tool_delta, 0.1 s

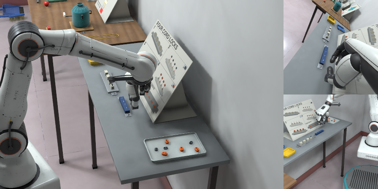R -21 1015 1490, 1 100 4, -14 -3 99, 5, tips 24 48 155, 26 86 156, 9 61 105, -14 57 93, -30 55 85. Base. Camera 1077, 1 55 84, 100 -1 0

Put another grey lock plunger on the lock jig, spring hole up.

R482438499503501506501t500500500i500500500m500500500r500500500l500500500 B500500500
